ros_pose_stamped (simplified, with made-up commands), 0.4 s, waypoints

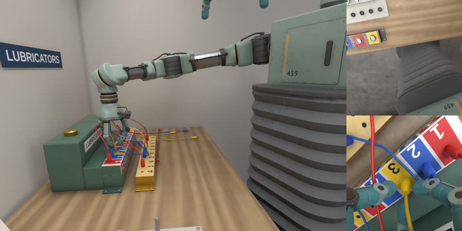R 617 -347 125, 0 0 -100, 100 0 0, 25, tips 0 -20 145, 18 10 145, -19 11 145. L 382 -23 519, 0 0 -100, 0 -100 0, 142, tips 0 82 147, 71 -41 147, -71 -41 147. Base. Camera 688 376 384, -39 -89 -23, -91 40 -3
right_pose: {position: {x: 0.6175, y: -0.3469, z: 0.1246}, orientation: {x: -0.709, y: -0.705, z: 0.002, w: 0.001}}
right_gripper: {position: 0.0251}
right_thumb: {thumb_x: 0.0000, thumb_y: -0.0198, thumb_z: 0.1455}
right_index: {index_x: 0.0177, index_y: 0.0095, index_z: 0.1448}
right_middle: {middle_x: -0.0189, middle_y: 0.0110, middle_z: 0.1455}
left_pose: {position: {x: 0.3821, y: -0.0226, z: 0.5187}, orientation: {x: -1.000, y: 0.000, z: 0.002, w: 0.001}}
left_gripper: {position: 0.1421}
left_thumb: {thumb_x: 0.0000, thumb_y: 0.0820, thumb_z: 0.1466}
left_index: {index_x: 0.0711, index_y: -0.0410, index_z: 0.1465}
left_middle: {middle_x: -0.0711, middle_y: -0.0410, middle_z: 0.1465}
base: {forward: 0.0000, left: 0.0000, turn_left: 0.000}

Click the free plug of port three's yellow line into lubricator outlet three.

right_pose: {position: {x: 0.5992, y: -0.3389, z: 0.1846}, orientation: {x: -0.709, y: -0.705, z: 0.004, w: 0.002}}
right_gripper: {position: 0.0256}
right_thumb: {thumb_x: 0.0000, thumb_y: -0.0225, thumb_z: 0.1470}
right_index: {index_x: 0.0209, index_y: 0.0118, index_z: 0.1470}
right_middle: {middle_x: -0.0209, middle_y: 0.0117, middle_z: 0.1471}
left_pose: {position: {x: 0.3828, y: -0.0225, z: 0.5183}, orientation: {x: -1.000, y: 0.000, z: 0.001, w: 0.000}}
base: {forward: 0.0005, left: -0.0001, turn_left: 0.000}
